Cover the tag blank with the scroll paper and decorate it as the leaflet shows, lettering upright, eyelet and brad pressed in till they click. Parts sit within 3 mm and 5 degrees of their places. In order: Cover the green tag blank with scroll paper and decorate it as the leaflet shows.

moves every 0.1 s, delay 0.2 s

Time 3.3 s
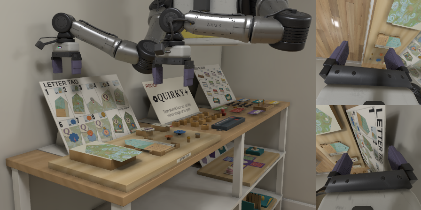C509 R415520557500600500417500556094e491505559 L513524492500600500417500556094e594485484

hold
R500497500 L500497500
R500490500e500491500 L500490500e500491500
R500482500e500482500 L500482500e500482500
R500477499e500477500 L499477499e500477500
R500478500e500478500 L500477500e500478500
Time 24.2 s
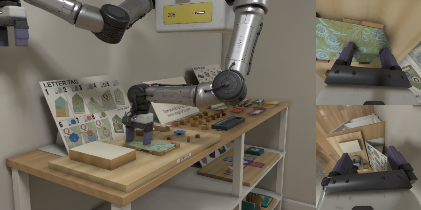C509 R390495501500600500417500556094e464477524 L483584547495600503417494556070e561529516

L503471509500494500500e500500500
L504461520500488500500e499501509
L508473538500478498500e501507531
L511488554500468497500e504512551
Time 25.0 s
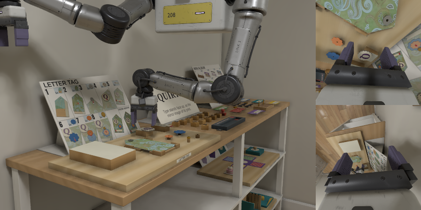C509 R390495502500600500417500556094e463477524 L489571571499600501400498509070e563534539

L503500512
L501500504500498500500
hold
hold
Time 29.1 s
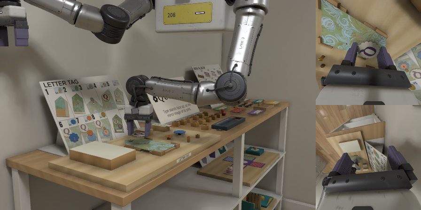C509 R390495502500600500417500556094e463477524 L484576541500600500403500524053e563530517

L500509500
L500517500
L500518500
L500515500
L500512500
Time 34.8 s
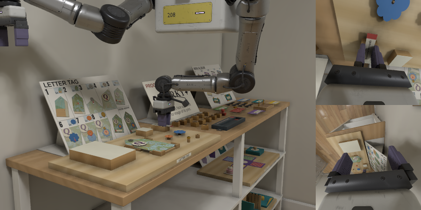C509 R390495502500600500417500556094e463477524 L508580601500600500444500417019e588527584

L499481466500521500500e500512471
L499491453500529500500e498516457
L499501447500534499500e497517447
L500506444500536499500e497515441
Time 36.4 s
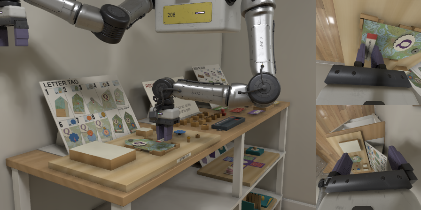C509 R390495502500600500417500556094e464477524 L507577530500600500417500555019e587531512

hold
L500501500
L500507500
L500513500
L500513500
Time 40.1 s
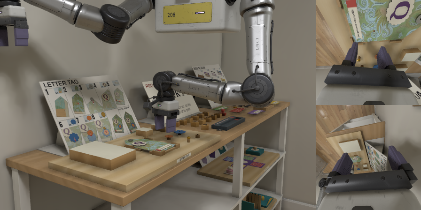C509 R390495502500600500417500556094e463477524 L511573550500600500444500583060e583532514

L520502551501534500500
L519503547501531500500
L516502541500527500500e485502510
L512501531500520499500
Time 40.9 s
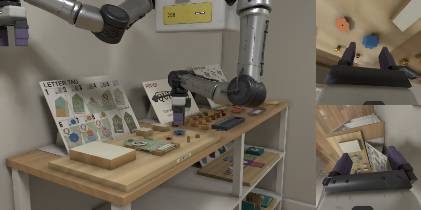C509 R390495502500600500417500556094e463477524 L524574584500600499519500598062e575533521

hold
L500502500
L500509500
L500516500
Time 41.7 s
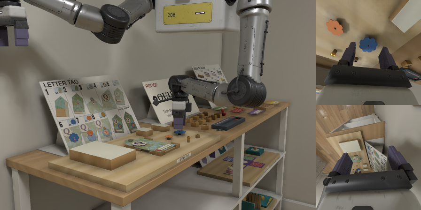C509 R390495502500600500417500556094e463477524 L524580584500600500520500598062e576534521

L500506500
hold
hold
L500500500500500500460
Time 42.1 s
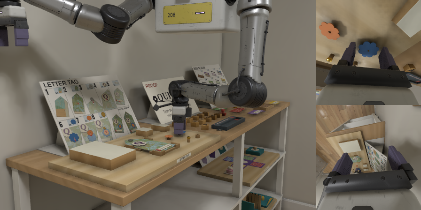C509 R390495502500600500417500556094e463477524 L524584584500600500520500598062e577534522

L500500500500500500460
L500500500500500500460
hold
L500500500500500500460
L500500500500500500460
L500500500500500500490
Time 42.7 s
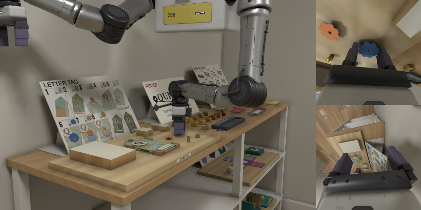C509 R390495502500600500417500556094e463477524 L524584584500600500520500598046e577534522

L500500500500500500490
L500500500500500500490
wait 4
L500488500
L499476498
L494470489e493496489
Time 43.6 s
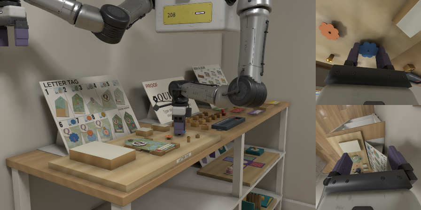C509 R390495502500600500417500556094e463477524 L524584584500600500520500598045e577534522

L487471477e490494481
L479482461e490491474
L474495451e492489469
L471502446e492486467
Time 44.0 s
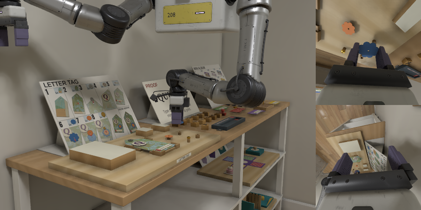C509 R390495502500600500417500556094e463477524 L520572577500600501520499598045e575532517

L471502446
L473501450
L476502455
L482501467
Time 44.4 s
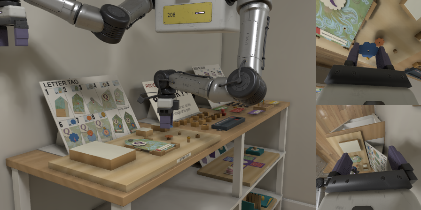C509 R390495502500600500417500556094e463477524 L508572554500600501520499598045e571527504

L488500479
L494500490
L498500495
hold
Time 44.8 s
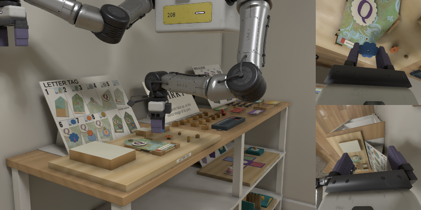C509 R390495502500600500417500556094e463477524 L501572542500600501520499598045e569523497

L500500500
hold
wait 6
L500510501
L500520501
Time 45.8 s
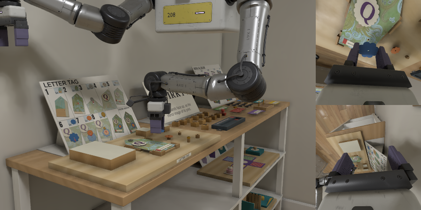C509 R390495502500600500417500556094e463477524 L501572541500600500520500598045e569522496

L501524501
L500522500
L500517500
L500512500
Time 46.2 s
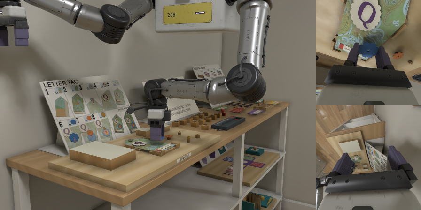C509 R390495502500600500417500556094e463477524 L501580541500600500520500598045e570524498

L500506500
L500502500499500500510
L500500500499500500507
hold
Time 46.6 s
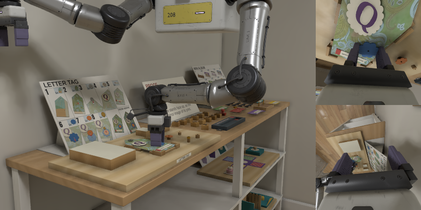C509 R390495502500600500417500556094e463477524 L501585542500600500520500598045e570525500

hold
hold
hold
hold
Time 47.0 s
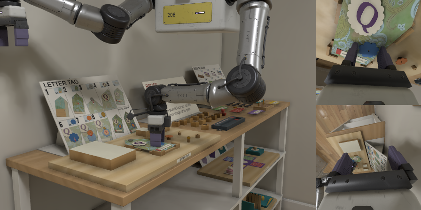C509 R390495502500600500417500556094e463477524 L501585542500600500520500598052e570525500

hold
L500491500e498497495
L500481501500500500492
L503473507
L508471518
L514482531
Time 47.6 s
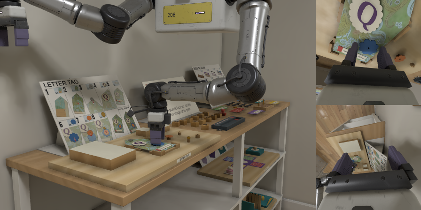C509 R390495502500600500417500556094e463477524 L501579542500600499520501598052e569524498

L518496541
L519503543
L516503537
L512503526e501506514
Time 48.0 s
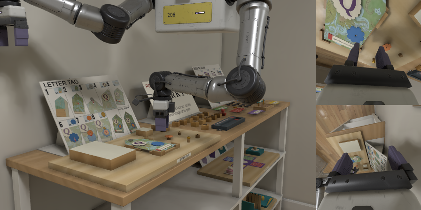C509 R390495502500600500417500556094e463477524 L508573556500600500520500598044e571528505

L508502517
L504501508
hold
hold
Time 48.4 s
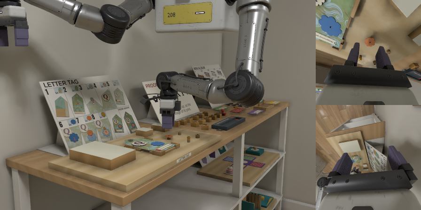C509 R390495502500600500417500556094e463477524 L512574566500600499520501598044e571529509

hold
hold
L500509500
L500518500
L501519501
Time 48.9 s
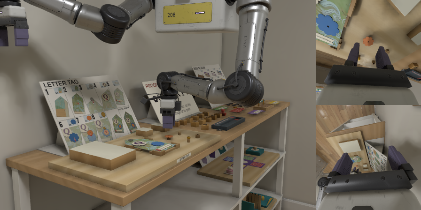C509 R390495502500600500417500556094e463477524 L512574566500600500520500598044e571530510

L501515500
L500512500
L500510500
L500506500
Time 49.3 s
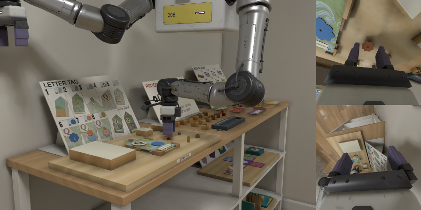C509 R390495502500600500417500556094e463477524 L512582566500600500520500598044e572530511

hold
hold
L500500500501500501460
L500500500501500500460
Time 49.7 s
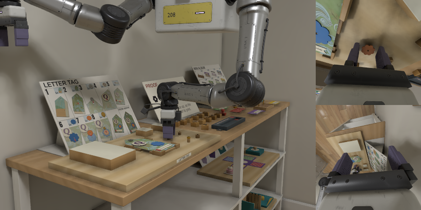C509 R390495502500600500417500556094e463477524 L512584566500600500520500598044e572530512

L500500500500500500460
L499500500500500500460
L500500500500500500466
hold
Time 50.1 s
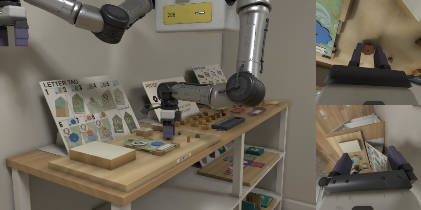C509 R390495502500600500417500556094e463477524 L512584567500600500520500598029e573530512

hold
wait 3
L500490500
L499480499
L497473493
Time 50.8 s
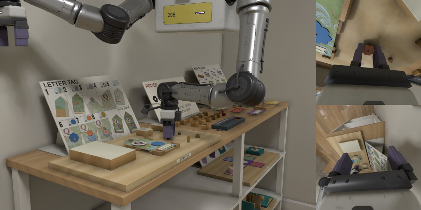C509 R390495502500600500417500556094e463477524 L512584566500600500520500598028e573530512

L494472485e493493485
L487484471
L481499459
L481506457
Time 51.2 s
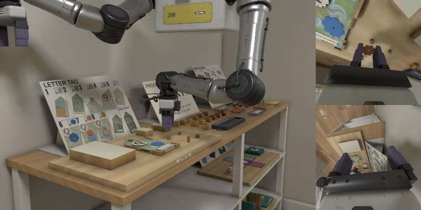C509 R390495502500600500417500556094e463477524 L510573562500600500520500598028e571529508

L483507462
L487505472
L491503482
L496502491
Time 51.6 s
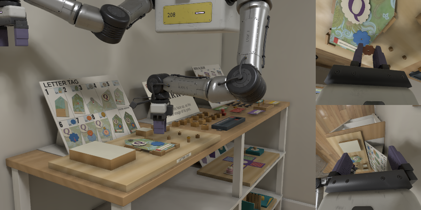C509 R390495502500600500417500556094e463477524 L503575545500600500520500598028e570524499

hold
hold
hold
L501507501
L501514501
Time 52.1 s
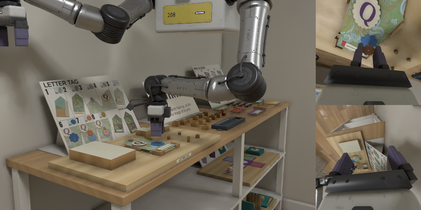C509 R390495502500600500417500556094e463477524 L501576541500600500520500598028e569523497

L501516501
L500514501
L500511501
L500509501
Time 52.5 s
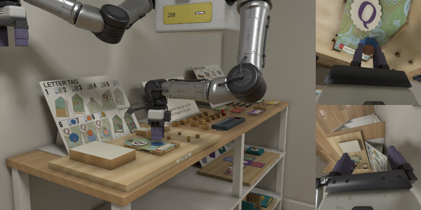C509 R390495502500600500417500556094e463477524 L501580542500600500520500598028e570524498

hold
L500501500500500500510
L500500500500500500506
hold
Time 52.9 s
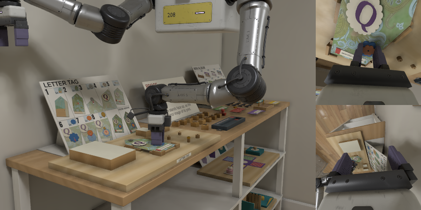C509 R390495502500600500417500556094e463477524 L501584542500600500520500598028e570525500

hold
hold
hold
hold
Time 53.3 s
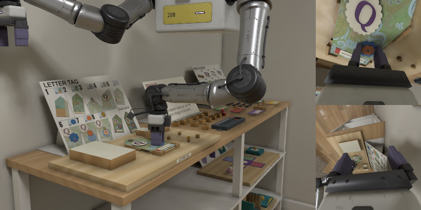C509 R390495502500600500417500556094e463477524 L501584542500600500520500598034e570525500

hold
L500489500
L502478501500500500493e499496492
L512472505e505496491
L525473512
L539484519
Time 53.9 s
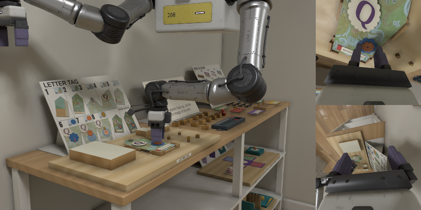C509 R390495502500600500417500556094e463477524 L502578542500600500520500598034e571523497

L547497524
L548503524
L542503521
L531502515
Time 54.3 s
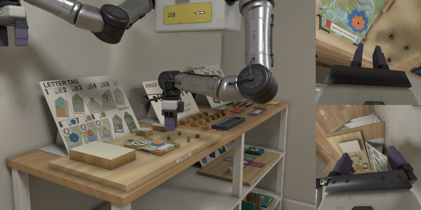C509 R390495502500600500417500556094e463477524 L519573551500600500520500598027e583525498

L521501511
L510501505
Le500499499
L500500500
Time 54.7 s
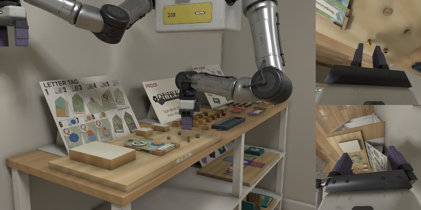C509 R390495502500600500417500556094e463477524 L530573556500600500520500598027e590526500

hold
L501501501
L500509500
L500517500
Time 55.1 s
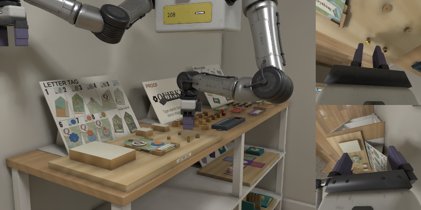C509 R390495502500600500417500556094e463477524 L531573557500600500520500598027e590526500

L500518500
L500515500
L500512499
L500510500
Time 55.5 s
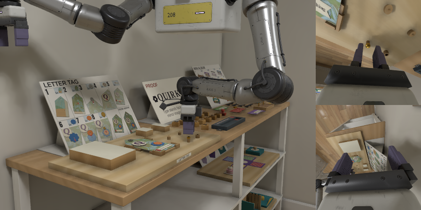C509 R390495502500600500417500556094e463477524 L531580557500600500520500598027e591526501

L500506500
hold
L500500500
L500500500500500500472
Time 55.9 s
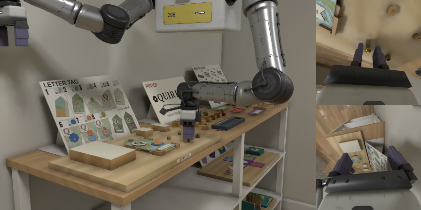C509 R390495502500600500417500556094e463477524 L531583557500600500520500598027e591527502

hold
hold
hold
hold
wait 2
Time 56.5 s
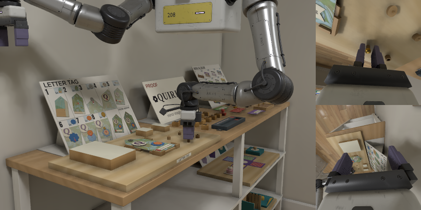C509 R390495502500600500417500556094e463477524 L531583557500600500520500598013e591527502

hold
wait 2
L500489500
L498478499
L488474493e488497492
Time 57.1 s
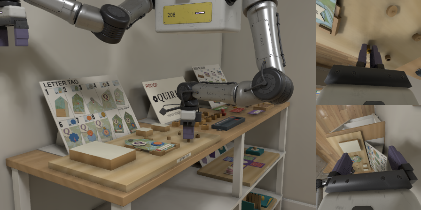C509 R390495502500600500417500556094e463477524 L531582557500600500520500598012e591527502

L475476487e478496490
L461487481e470496491
L453499478
L452504477
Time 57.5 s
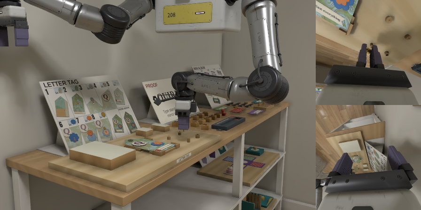C509 R390495502500600500417500556094e463477524 L521572552500600500520500598012e583525498

L458504479
L469503484
L479502489
L490501495
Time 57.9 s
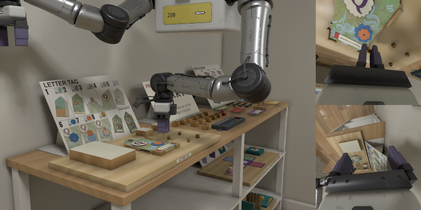C509 R390495502500600500417500556094e463477524 L504574543500600500520500598012e571523497

hold
L500500500
hold
L500501500
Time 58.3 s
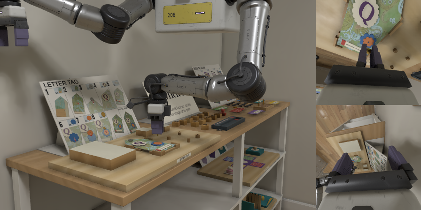C509 R390495502500600500417500556094e463477524 L501574542500600500520500598012e569523497

L501507500
L501514501
L501514501
L500510500
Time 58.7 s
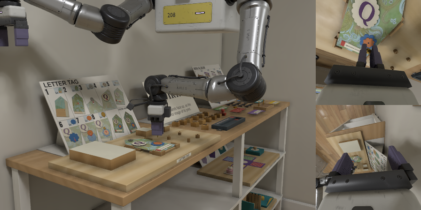C509 R390495502500600500417500556094e463477524 L501577542500600500520500598012e569523497

L500508500
L500507500
L500504500
L499502499
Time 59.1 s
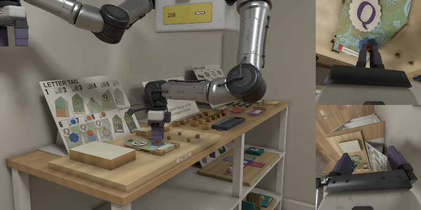C509 R390495502500600500417500556094e463477524 L501581542500600500520500598012e570524498

L499502499
L499503500
L500504500
L500504500
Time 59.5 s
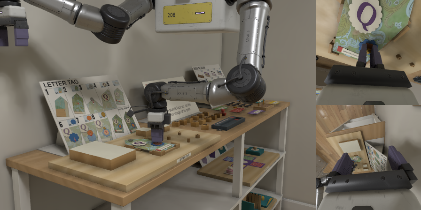C509 R390495502500600500417500556094e463477524 L501582542500600500520500598012e570524499

hold
hold
hold
L500504500
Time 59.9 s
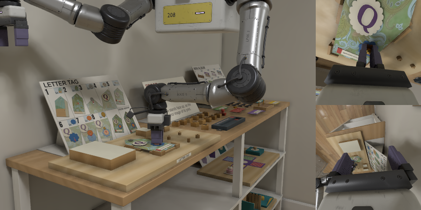C509 R390495502500600500417500556094e463477524 L501583542500600500520500598012e570524499

L501507500
L501508500
L501509500
L501510500
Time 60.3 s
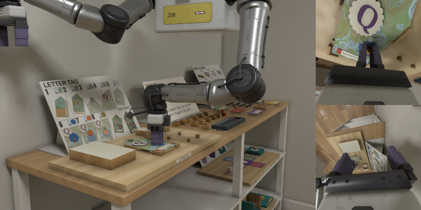C509 R390495502500600500417500556094e463477524 L501584542500600500520500598012e570524499

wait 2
L501507500
L501505500
L501503500
L501502500499500500510
L501501500
L501501500500500500500
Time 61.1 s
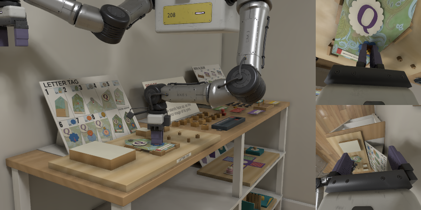C509 R390495502500600500417500556094e463477524 L501584542500600500520500598012e570525499

hold
L500499500500500500540
L500488500500500500540e497496495
L500475500500500500540
